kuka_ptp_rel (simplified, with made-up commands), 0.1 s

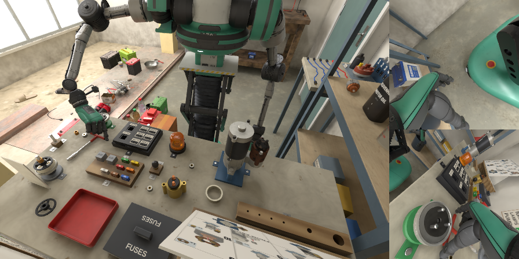R joints 62 82 -96 85 143 -39 -118, 412 -430 864, 30 -7 -95, 24 97 0, 68, tips 15 -9 124, 15 103 125, 7 44 74, -10 40 66, -21 39 60. L joints -19 23 -25 50 21 -15 12, 51 312 489, -48 2 -88, -88 1 48, 96, tips 15 12 123, 21 -106 124, 4 -106 125, -13 -107 122, -28 -104 102. Torso joints 363. Base. Camera 877 100 1447, -70 -13 -70, -20 98 1

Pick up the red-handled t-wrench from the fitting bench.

R: PTP_REL {A1 -0.15, A2 -0.07, A3 0.01, A4 -0.16, A5 0.20, A6 0.02, A7 -0.26}
R: GRIP(67.5)
